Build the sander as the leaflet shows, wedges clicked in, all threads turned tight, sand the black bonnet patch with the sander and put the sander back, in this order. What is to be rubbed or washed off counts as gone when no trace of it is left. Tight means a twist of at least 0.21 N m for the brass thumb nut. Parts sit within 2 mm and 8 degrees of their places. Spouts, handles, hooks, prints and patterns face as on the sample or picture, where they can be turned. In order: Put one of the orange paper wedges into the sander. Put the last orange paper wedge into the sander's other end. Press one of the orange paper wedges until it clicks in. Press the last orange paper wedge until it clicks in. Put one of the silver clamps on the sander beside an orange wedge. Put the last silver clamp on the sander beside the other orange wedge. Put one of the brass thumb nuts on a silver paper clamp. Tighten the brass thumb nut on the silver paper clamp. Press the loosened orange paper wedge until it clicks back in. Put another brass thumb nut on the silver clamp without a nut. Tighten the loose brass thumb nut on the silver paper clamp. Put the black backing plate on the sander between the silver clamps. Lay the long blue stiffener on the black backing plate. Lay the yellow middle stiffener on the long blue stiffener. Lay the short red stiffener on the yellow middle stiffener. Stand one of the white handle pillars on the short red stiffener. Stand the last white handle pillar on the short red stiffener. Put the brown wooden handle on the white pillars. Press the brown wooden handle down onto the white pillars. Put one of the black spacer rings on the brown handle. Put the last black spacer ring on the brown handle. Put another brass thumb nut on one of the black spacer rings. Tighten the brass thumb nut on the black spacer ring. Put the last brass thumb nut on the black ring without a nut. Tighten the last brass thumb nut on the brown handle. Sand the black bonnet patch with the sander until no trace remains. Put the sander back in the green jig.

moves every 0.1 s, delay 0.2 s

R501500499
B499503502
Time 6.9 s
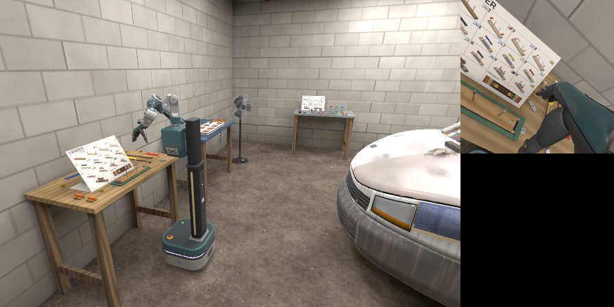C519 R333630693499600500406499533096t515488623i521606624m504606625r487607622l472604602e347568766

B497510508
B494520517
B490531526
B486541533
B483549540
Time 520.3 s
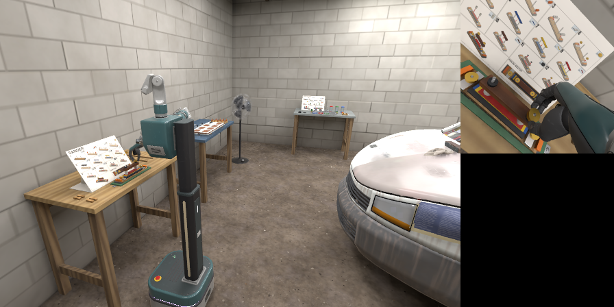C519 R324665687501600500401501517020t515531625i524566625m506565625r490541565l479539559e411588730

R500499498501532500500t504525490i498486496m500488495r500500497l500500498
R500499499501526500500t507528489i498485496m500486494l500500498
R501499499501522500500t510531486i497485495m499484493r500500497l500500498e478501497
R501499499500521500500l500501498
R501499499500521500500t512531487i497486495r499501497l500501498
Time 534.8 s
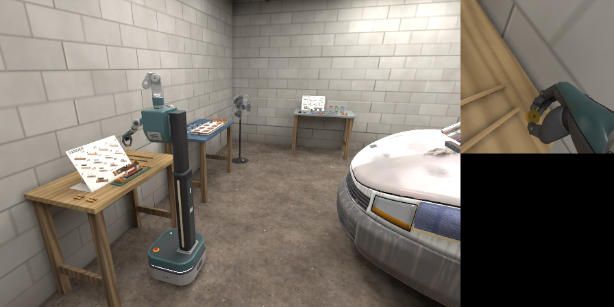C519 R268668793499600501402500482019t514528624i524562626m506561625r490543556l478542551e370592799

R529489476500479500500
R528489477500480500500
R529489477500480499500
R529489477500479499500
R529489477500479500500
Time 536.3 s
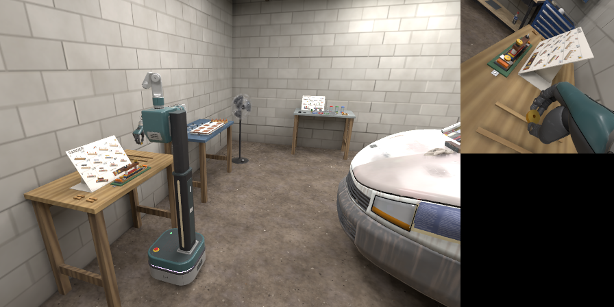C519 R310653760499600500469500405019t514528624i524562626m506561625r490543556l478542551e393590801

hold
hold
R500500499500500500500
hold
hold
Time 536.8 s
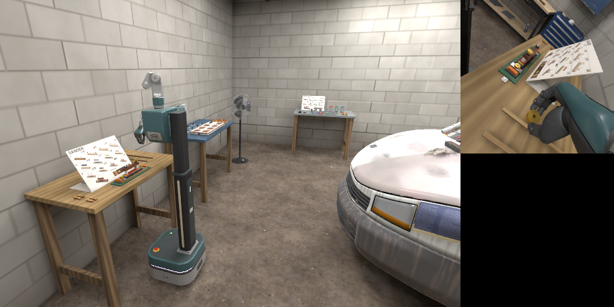C519 R314652757500600500478500403019t514528624i524562626m506561626r490543556l478542551e393590801

B498503503
B493510512
B486521525
B478533538
B471543550
B465550558
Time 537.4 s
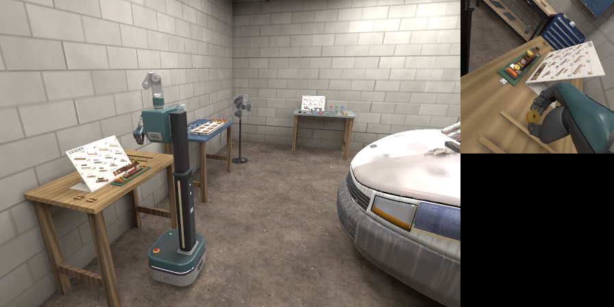C519 R313652752500600500481500402019t514528624i524562626m506561626r490543556l478542551e391590797

B461554565
B459556567
Ri498488496 B459555567
B462552563
B466547557
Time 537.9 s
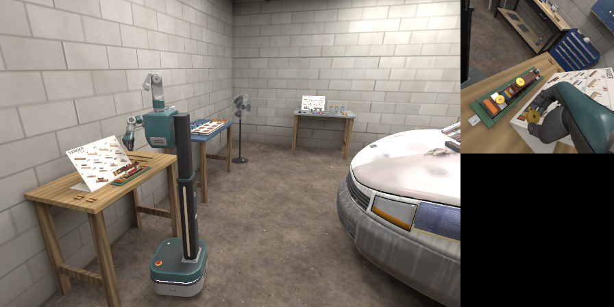C519 R309652705500600500501500400019t514528624i524562626m506561626r490543556l478542551e376590767

B472539548
B478530537
B486519524
B494509510
hold
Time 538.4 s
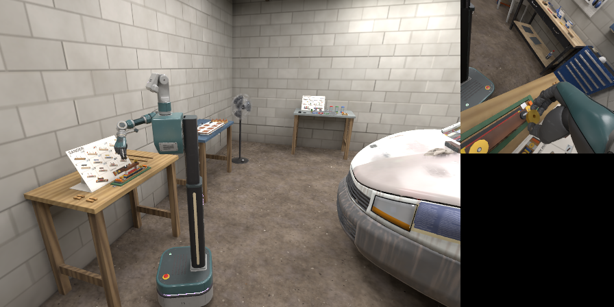C519 R314652663500600500519500402019t514528624i524562626m506561626r490543556l478542551e368590736

hold
hold
hold
hold
hold
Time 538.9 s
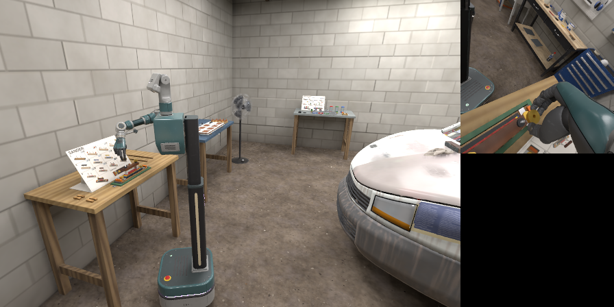C519 R314652661500600500521500402019t514528624i524562626m506561626r490543556l478542551e368590733

hold
hold
R500505499
R499510499
R499509499
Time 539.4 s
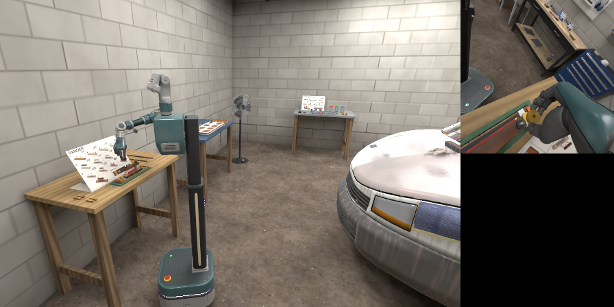C519 R314652660500600500521500402019t514528624i524562626m506561626r490543556l478542551e368590733

hold
hold
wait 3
R500499500
hold
hold
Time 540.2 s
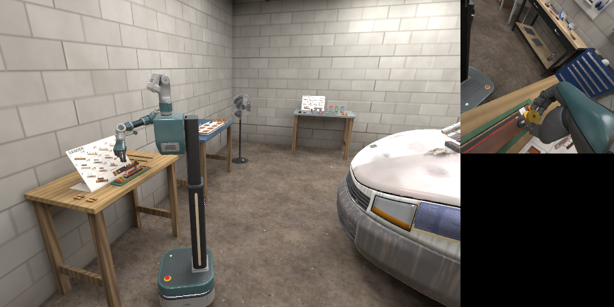C519 R314655660500600500521500402019t514528624i524562626m506561626r490543556l478542551e367591733

R501499499
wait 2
R501506500
R502512501
R502514501
R502511500
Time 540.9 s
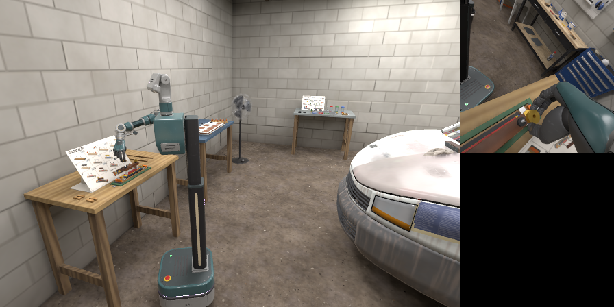C519 R313656660500600500521500402019t514528624i524562626m506561626r490543556l478542551e367591733

R501509499
R501507498
R501504498
hold
hold
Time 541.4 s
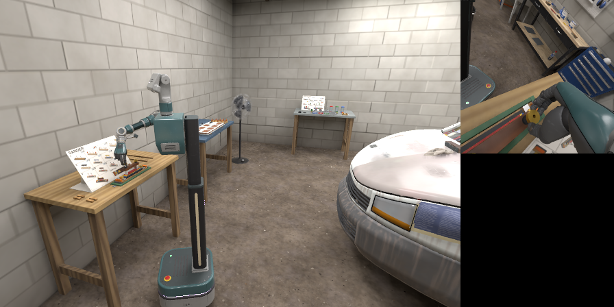C519 R314662661500600500521500402019t514528624i524562626m506561626r490543556l478542551e366592732

hold
R501503499
R501506499
R501506499
hold
hold
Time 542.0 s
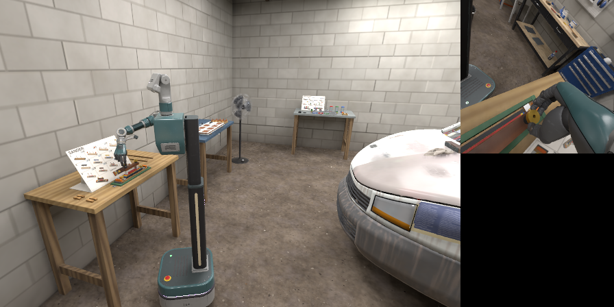C519 R314664661500600500521500402019t514528624i524562626m506561626r490543556l478542551e366593732

Rt502514496m501497499
hold
R501499500500501500500t502520494i498485495m500494498
R502499500t502521494
R502499500500512500500i498485494
R501499500500533500500m500493497
R501499500500546500500
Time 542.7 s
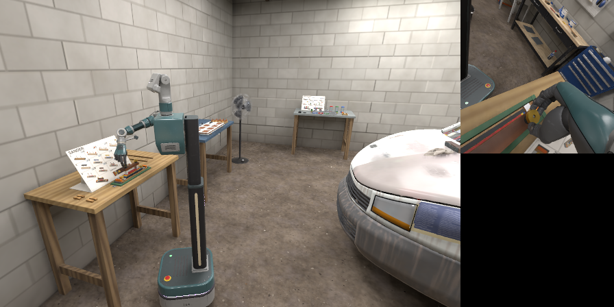C519 R314664661500600500520500402018t513528624i524562626m506561626r490543556l478542551e366593732

R501499500501545500500t506521494
R501499499501540500500
R501500499501538500500
R501500499500537500500
R501500499500535500500
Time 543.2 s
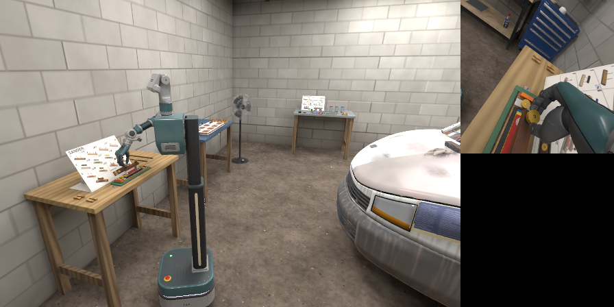C519 R313664661501600500452500412018t512529624i525561625m507561626r490543556l478542551e378590737

R501500499500535500500t507521493i496485494
R501500499501537500500
R501500499501539500500
R501500499500542500500
R501500499500549500500e469511490
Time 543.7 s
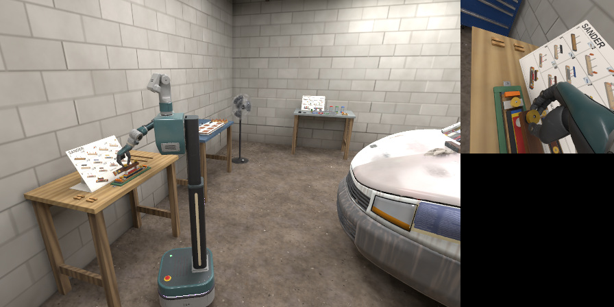C519 R313664661500600500410500456018t513528624i524561625m507561626r490543556l478542551e380590737

R501500499501554500500
R500500499502557499500t507521494
R500500499501557499500
R501500500501558499500
R501500499501557499500i498486495m499495498
